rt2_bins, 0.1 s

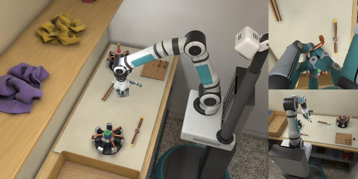R 551 47 239, 0 -10 -99, -39 92 -10, 6, tips 0 -9 146, 110 -36 130, 7 10 148, -7 10 148, 20 7 93. Base. Camera 172 1082 1487, 19 -64 -74, -96 -28 0

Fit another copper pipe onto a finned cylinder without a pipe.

0 130 147 128 127 130 145 255 128 128 128 128 128 128 128 128 128 128 128 128 128 128 128 128 128 128
